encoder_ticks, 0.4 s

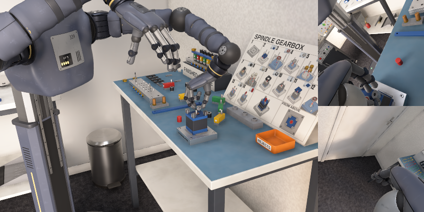R joints 100 43 -68 103 -108 97 -126, 560 -183 383, 0 0 -100, 100 0 0, 96, tips 15 -12 123, 21 106 124, 4 106 125, -13 107 122, -28 104 102. L joints 91 36 -107 74 125 -99 -131, 495 227 111, -1 -1 -100, 97 24 -1, 17, tips 15 -31 125, 23 -63 126, 6 -63 125, -10 -40 66, -21 -39 60. Torso joints 745. Base. Camera 939 -806 575, -47 80 -38, 87 49 -5
3186,2540,1277,3216,816,3151,619,96,15,-12,123,21,106,124,4,106,125,-13,107,122,-28,104,102,3087,2457,829,2884,3467,923,556,17,15,-31,125,23,-63,126,6,-63,125,-10,-40,66,-21,-39,60,745,0,0,2048

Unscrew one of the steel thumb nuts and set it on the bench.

3186,2539,1277,3215,816,3151,619,96,15,-12,123,21,106,124,4,106,125,-13,107,122,-28,104,102,3096,2395,809,2905,3342,837,317,17,15,-31,125,23,-63,126,6,-62,125,-10,-41,65,-21,-39,60,745,0,0,2048
